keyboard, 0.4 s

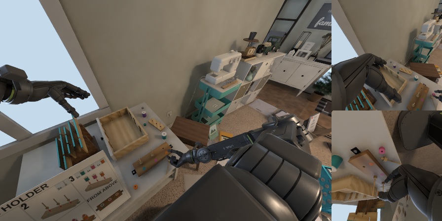R 18 609 280, -90 2 43, -16 91 -38, 16, tips 13 19 104, 13 60 105, 5 37 62, -8 34 55, -18 33 50. L -270 233 273, 49 87 9, 18 0 -98, 81, tips 13 10 103, 18 -89 104, 3 -90 105, -11 -90 102, -24 -88 86. Base. Head -34 44. Camera 715, 0 69 72, 100 0 0

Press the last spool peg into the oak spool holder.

R> d3 f8 s9 k17 e16 j5 x1
